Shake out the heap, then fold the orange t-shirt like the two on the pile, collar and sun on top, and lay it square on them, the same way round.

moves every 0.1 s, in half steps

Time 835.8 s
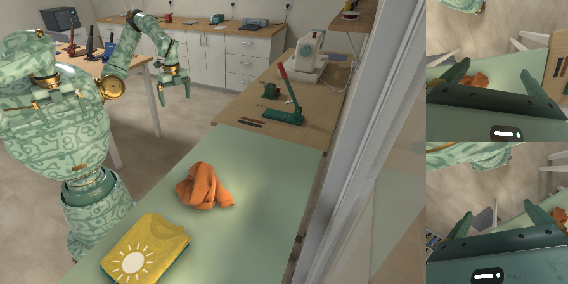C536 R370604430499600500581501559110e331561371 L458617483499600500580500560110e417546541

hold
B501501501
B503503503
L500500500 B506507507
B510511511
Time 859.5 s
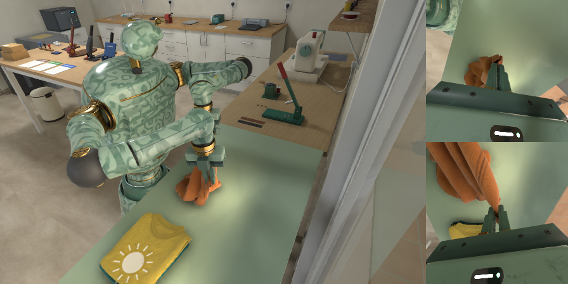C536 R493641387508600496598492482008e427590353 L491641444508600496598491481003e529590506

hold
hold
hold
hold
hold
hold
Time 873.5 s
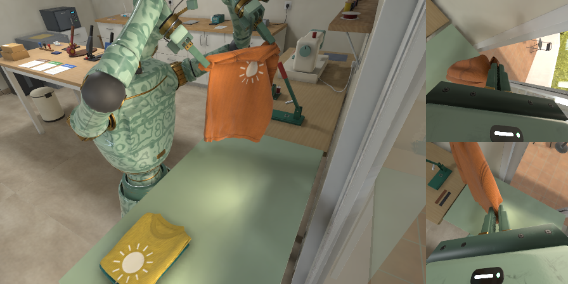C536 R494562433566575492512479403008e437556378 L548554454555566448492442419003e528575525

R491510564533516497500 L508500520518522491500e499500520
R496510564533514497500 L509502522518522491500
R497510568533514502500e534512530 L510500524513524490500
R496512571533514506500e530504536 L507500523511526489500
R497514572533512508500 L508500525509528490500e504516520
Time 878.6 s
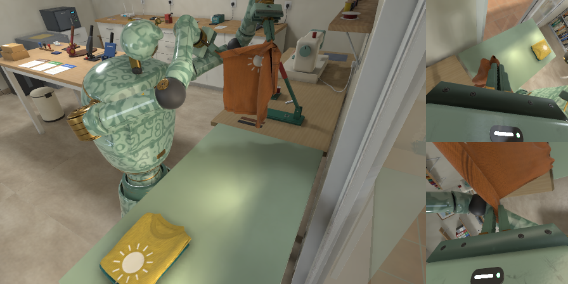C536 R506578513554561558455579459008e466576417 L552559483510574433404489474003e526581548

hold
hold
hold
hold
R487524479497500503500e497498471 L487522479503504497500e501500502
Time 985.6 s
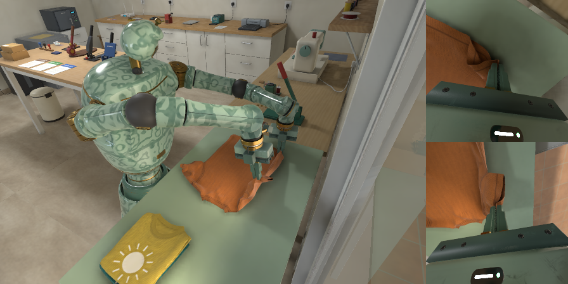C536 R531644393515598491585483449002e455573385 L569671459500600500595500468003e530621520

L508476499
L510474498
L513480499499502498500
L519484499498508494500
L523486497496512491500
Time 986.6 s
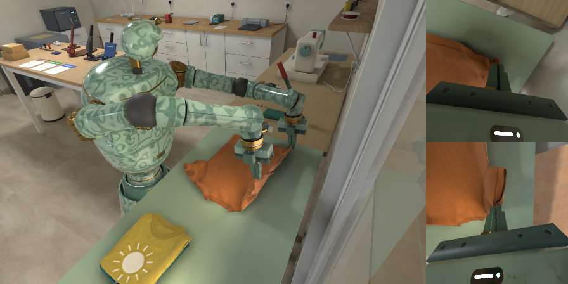C536 R532644393515598491585483449002e455573385 L581664458511599493587487453003e530618519

L506498500
hold
hold
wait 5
R487494510498504494500 L495492504497500497500
R475490519495506487500 L490484508494498491500
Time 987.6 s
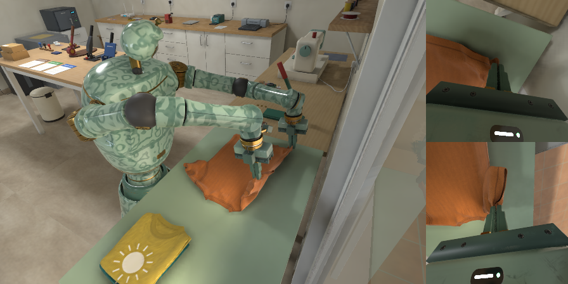C536 R531644393516598490584481448002e453571384 L581663458513599492587485453003e531618520

R469488524495508483500 L486480512493498488500
R467490524496508484500 L485484510493500488500
R469496524496508484500 L487488510494500490500
R470498523494510485500e477466503 L487492510494498490500
R470500523496510484500e481468508 L485494510493498488500
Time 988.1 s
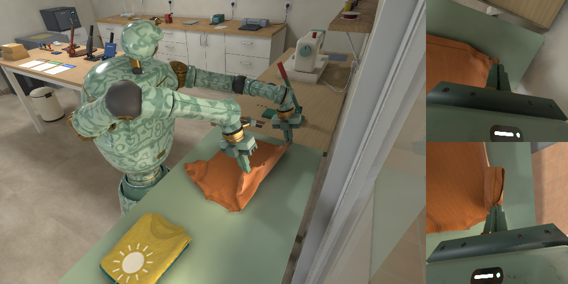C536 R523642399529594484576467444002e446562382 L578660460523596487585474455003e530620531

R470504523496508484500 L486494512492500486500
R470510521496508484500 L486496512491500484500
R470514521496510484500e493488505 L485496510491500484500
R470516523496510484500e499500498 L485496510492500486500
R474518521496510484500 L485496510492500486500
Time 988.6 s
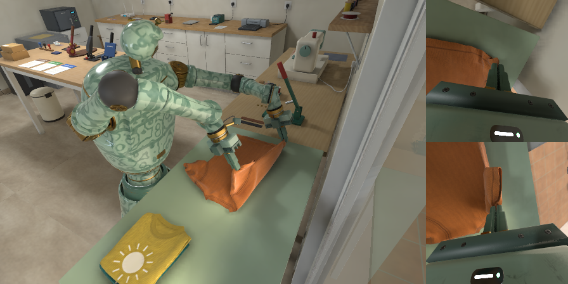C536 R515645406542588476564453440002e443558383 L574659463537591479581458459003e528623542

R475520519496508484500 L483498511492500486500
R474522517496506484500 L483500511492500486500
R476524516497506486500 L485504510492500486500
R476526516497506486500 L485508510491500484500
R478530515497506486500 L486510512491500484500
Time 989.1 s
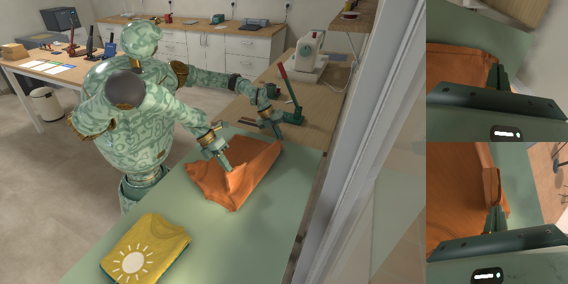C536 R509652410552580470553442438002e447558387 L569660466548583472574444462003e525625551

R480532515497506486500 L484512513492500486500
R482532514497506488500 L485514510493500488500
R485532510498504490500 L487514510493500488500
R487532510498504490500 L487516510494500490500
R487536510499504492500 L486520508494500490500
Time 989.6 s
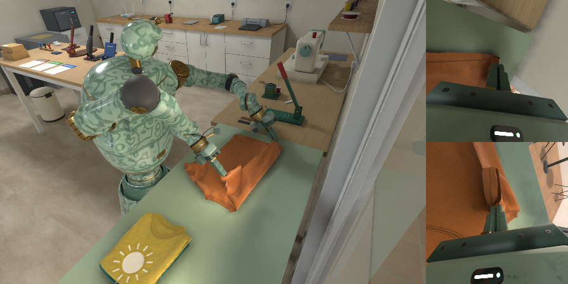C536 R505660414559573465543435437002e454564391 L566664469557575466567434467003e520628559

R489538509499502492500 L488522507494500490500
R491536506499502492500e525526524 L490520506494500491500
R494520502e514516514 L493512505498500494500
R498506501e505506507
Re501500502
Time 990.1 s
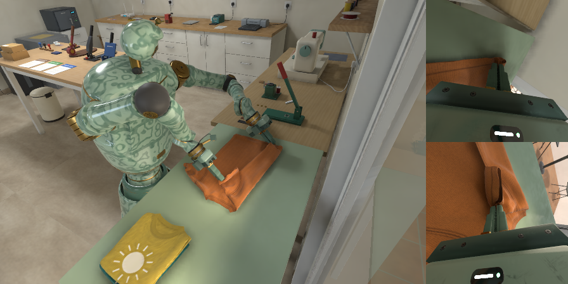C536 R503668415562570464539433437002e458570395 L563668471562570464563428469003e518631562

hold
hold
hold
hold
R505476496500498506500 L503490497502500504500
R513454488501496513500 L509480494503500507500
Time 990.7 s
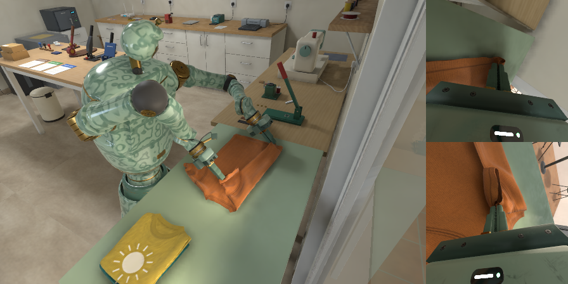C536 R504664414560572465542434438002e457568394 L564667470560571464564430468002e518631562

R517446484502494514500 L510478492506500509500
R519450484502494514500 L510480492506500509500
R523454482502494514500 L510484494506500509500
R525458481502494514500 L510484494504500509500
R528460480501492513500 L511486491504500509500
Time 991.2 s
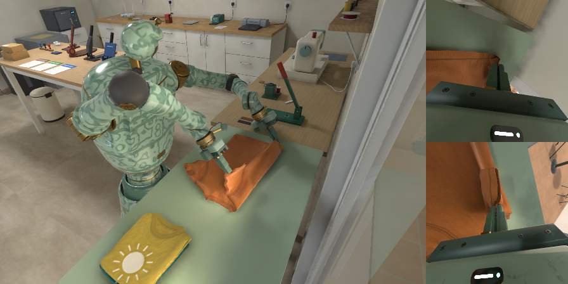C536 R510652409551580470554442439002e448559387 L567662468554578468570437465002e522628557

R531460476501490513500 L511486491506500510500
R534462473499490513500 L511488491507500512500
R538464472499490513500e491508478 L511488491506500510500
R541472473502490514500e498520475 L511492491506500510500
R540482471502488514500 L510496492506500510500
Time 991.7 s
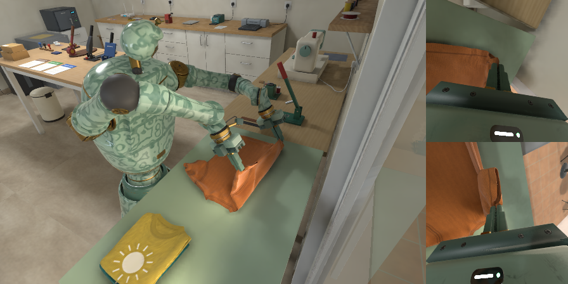C536 R520644402543587475567451444002e444559383 L571660465546585473576447461002e525626550

R542492470498488512500 L510496492506500510500
R542498470497488510500 L512498493506500510500
R544504469497486510500 L511498491505500511500
R546506469497486510500 L510498494504500509500
R546508470497486510500 L510498494506500509500
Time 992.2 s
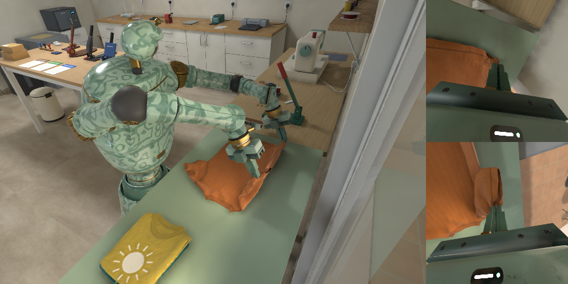C536 R532644393536591479578458453002e449566382 L574660463537590478580457459002e528624543

R546510470497486510500 L510500494506500509500
R544512471497486508500 L510500492506500509500
R541514475496486506500 L509500494506500509500
R538518476495486504500 L507500495504500509500
R539524478494486502500 L507502495503500507500
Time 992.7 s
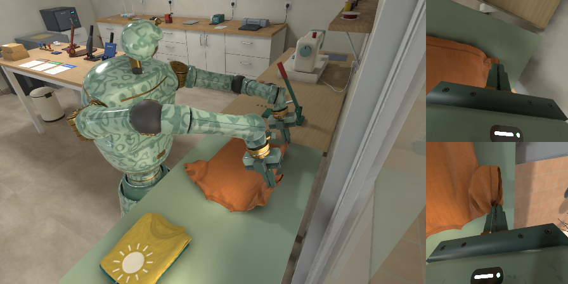C536 R544649386532593481586463465002e457578385 L577660461529594482583466457002e529622536

R539532478494486502500 L507504495505500507500
R537540479494486502500 L507504495505500507500
R534544482494486500500 L507504495505500507500
R530544484494488500500 L505504496502500506500
R519526488496492500500 L501502497502500504500
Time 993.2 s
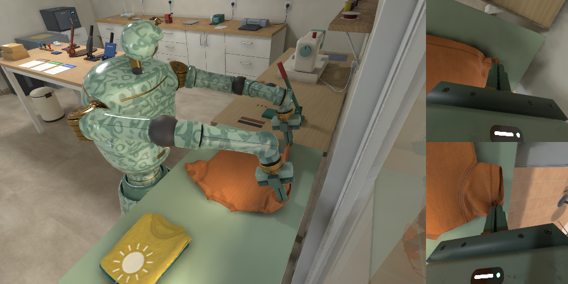C536 R553660381532593481591464477002e464593392 L579662460524596485585472456002e530621531

R507508495
hold
hold
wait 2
R498498501
hold
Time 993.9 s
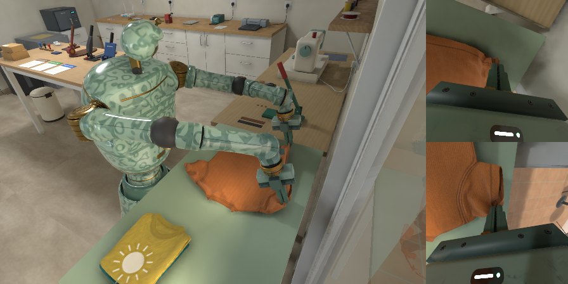C536 R553661381533592481590463478002e465595393 L579662460524596486585472456002e530621530

R490492506499504498500 L499498503499500498500
R477480513501508493500 L495496504498500494500
R467470520503512490500e472448457 L492496507497500493500
R464470523503514490500e470454463 L490496506494500491500
R466476522503514490500e474456474 L492496507494500491500
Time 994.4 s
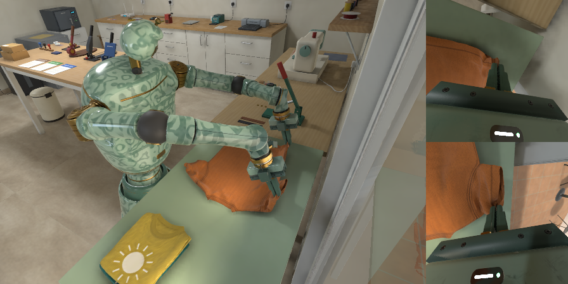C536 R548656384537590478586458470002e459585385 L577661461529594483584467457002e530622534

R464480523502514488500e475454480 L490498508495500493500
R462484524502514488500e477458486 L490498506497500493500
R463488526502514488500e478464489 L490496506496500491500
R462490524504514488500 L490496508494500490500
R461492527503514486500 L490498508494500490500
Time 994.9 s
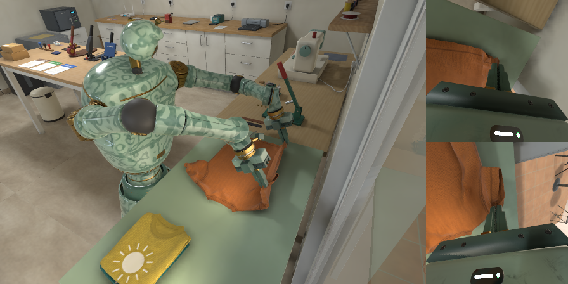C536 R538652391544586475576449459002e453574381 L575661463536591479581458458002e528624541

R461492527503514486500 L490496506494500491500
R461494527504514488500 L488496507494500491500
R463496526504514488500 L488498507494500490500
R465500525501514487500 L488500507493500488500
R465506525501512487500 L489502509493500488500
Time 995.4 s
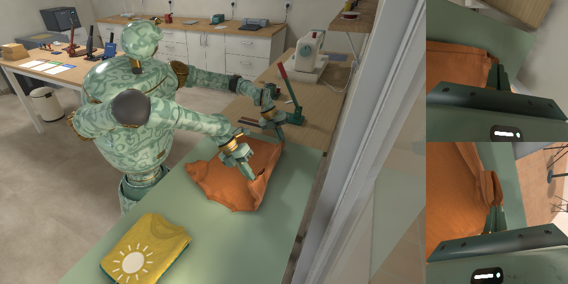C536 R527651399552580469561440449002e449568381 L572661465546585473576447462002e526626548

R465514525503510486500 L490502508493500488500
R465518525503510486500 L490506508495500487500
R467524524501510487500 L489508509495500487500
R469526524501510487500 L489510509493500488500
R470526523502510488500 L489510509493500488500
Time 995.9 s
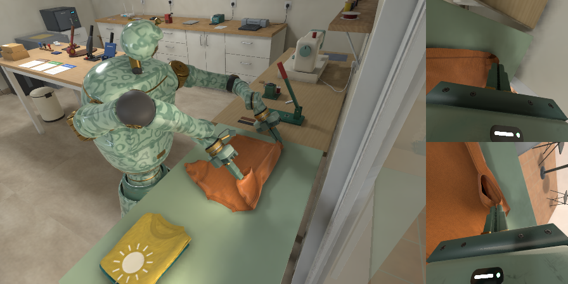C536 R519657405559573465548434443002e451569382 L569663467555577468569437465002e523628554

R472528520502508488500 L489512509493500488500
R473530519503508490500 L488514507494500490500
R475534519503508490500e521520520 L490516506494500491500e491506510
R476536516503506490500e524522521 L490518506494500491500e487510516
R482528514501504493500 L491514506497500493500
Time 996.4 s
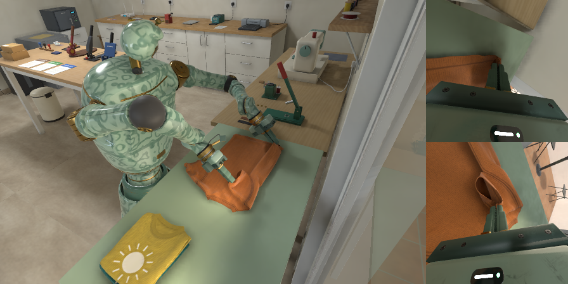C536 R512666410563568463538431439002e456575386 L566668469561570464563429469002e519631560

L495506504498500494500
R498502501 L498500501499500498500
hold
L500498500
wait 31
R493500505
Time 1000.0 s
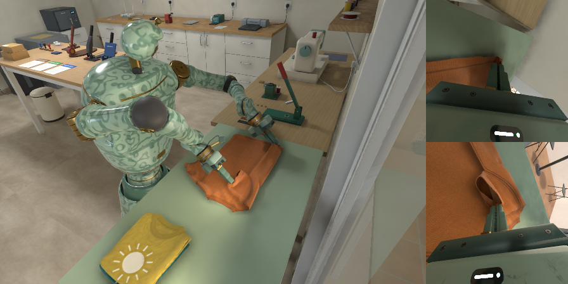C536 R512667410564567463537431438002e457576387 L566668469562569464562428469002e518631561

R490502508499500498500
R489502511
R487502512
R487502512499502498500
R489502511
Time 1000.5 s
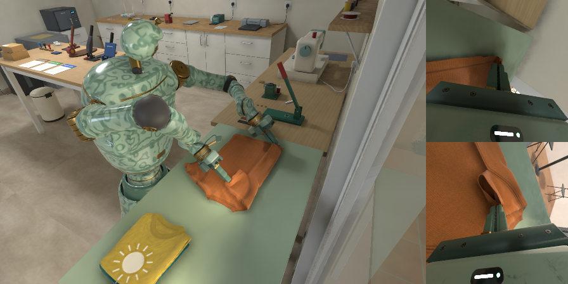C536 R509667413564566462536430439002e459576389 L566668469562569464562428469002e518631561

R489502511499500498500
R489502509
R491500506
hold
hold
hold
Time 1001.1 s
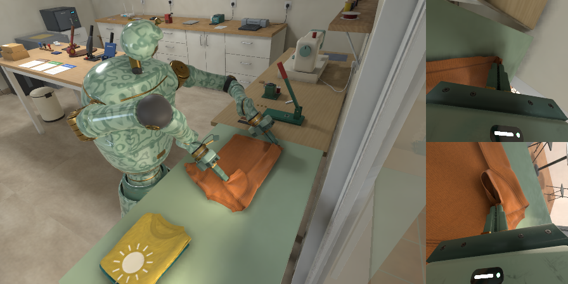C536 R507668415565566462536429439002e459577391 L566668469562569464562428469002e518631561

hold
R495498504500500500512 L493498503500500500512
R493496509497500499514 L490498506500500500513
R489496511 L488496507
R489494509500500500500 L488494507
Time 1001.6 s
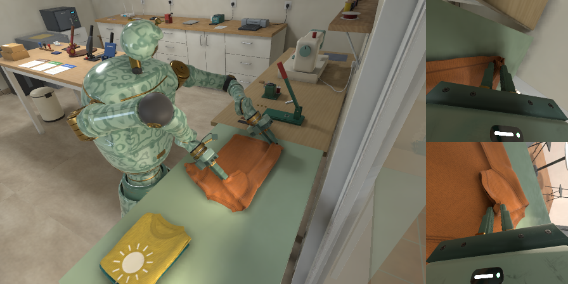C536 R506667416565565461536429440016e460576393 L564668470562570464562428469015e518631562

R488494507 L487494505
R488494507 L487494505
R486494508 L488494507
R486494508 L488496507500500500503
R487496510 L488496507
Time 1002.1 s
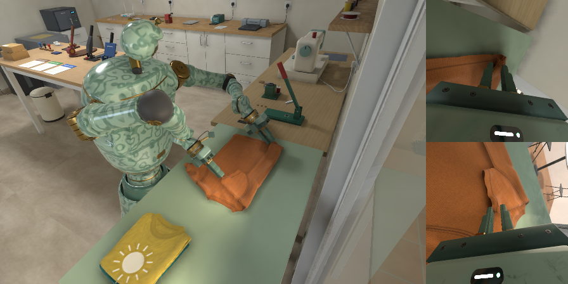C536 R502666419565565461535429439016e460575394 L561666472562569464562428469018e517630564

R489496509 L490496506
R491498506
hold
L498500501
R500498500
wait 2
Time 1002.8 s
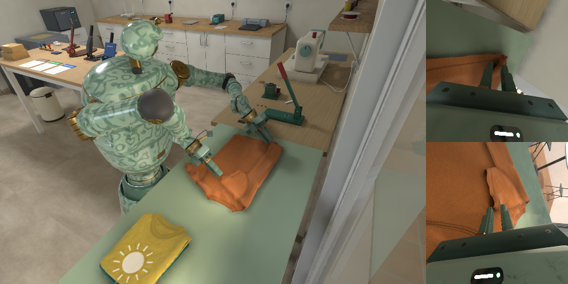C536 R501666420565565461536429439016e460575395 L560666473562570463562428469018e517630565

R488484507507500512505 L486482508506500510500
R473468513513500523510 L473466518510500520504
R466462516516500528500 L463460521513502523500
R464466519516500528500 L461466522514502524500
R464472519518500527500 L460472523514500524500
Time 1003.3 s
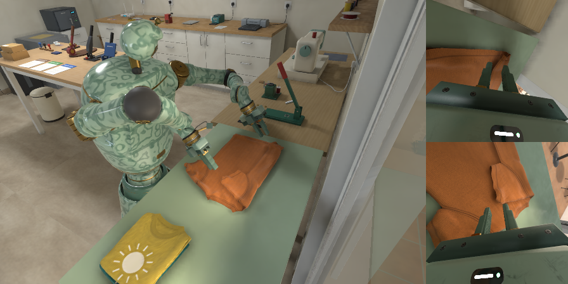C536 R495659423551580469548444432026e453569386 L553659477550581470572442463022e519623565

R463478519518500527503 L458478524514500524500
R461482520516502528500 L456482524515500526500
R459484521516502528500 L454484525516500530500
R457484522518502529500 L451486528516500530500
R455486523518502529500 L449486527518500529500
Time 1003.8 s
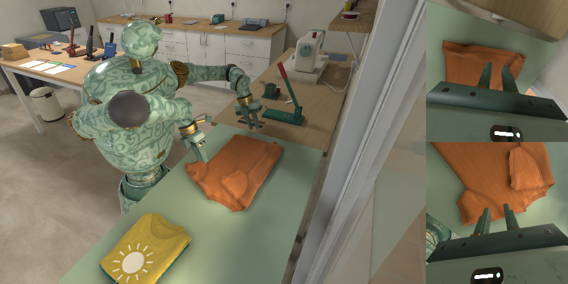C536 R484654429528595484558470424029e447568378 L542655484528594483584467456022e521617565

R454488525516502528500e490502487 L445488529518500529500
R454490525516502528500 L446490531516500530500
R452492526516502528500 L444494533516500530500
R453494523515502526500 L446496531515500526500
R469498515509502518500 L463496519511500517500
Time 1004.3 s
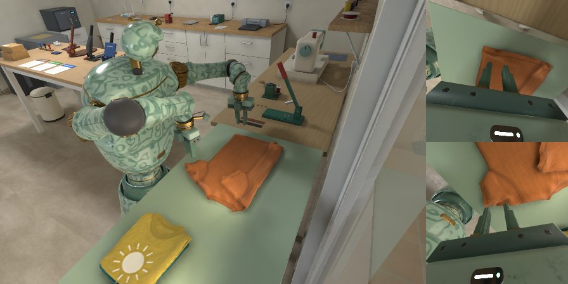C536 R473651435505600497561494421029e445571374 L529653492505600497588494454022e522611565

L486498508
hold
hold
R493514509502504499500 L495516504
R488528518502506499497 L491534510500502500500
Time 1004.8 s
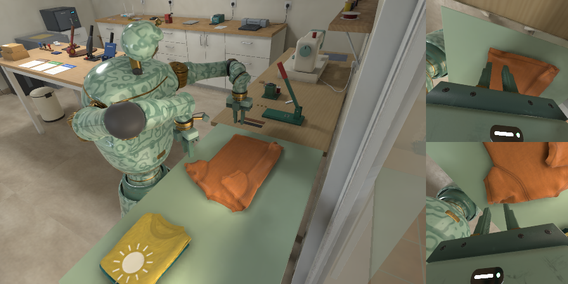C536 R470652437500600500560500420029e446573374 L525654494500600500589500454022e522611565

R488534518500506500500 L489540511
R491532515499506498500 L491536510498502501500
R494534511500506500500 L494534507
R496534506500506500500 L497532503500502500500
R497536503 L498532501
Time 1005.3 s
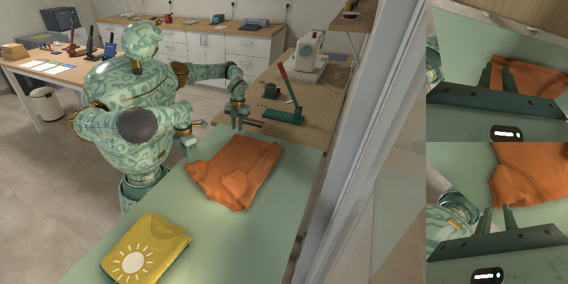C536 R468662441500600500555500416026e451579377 L524664496500600500588500452022e519616568

R498536501 L500530500
R498538501 L498528501
R500536500 L498524501
R500524500 L500514500
hold
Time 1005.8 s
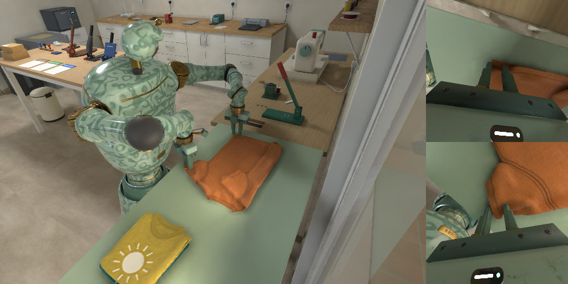C536 R468671441500600500555500416026e454585378 L524671496499600500588500452022e518619569

hold
L498498501
R498498501500500500497
R498500501500500500497 L500500500
R498502501 L500502500
R500504500 L498504501
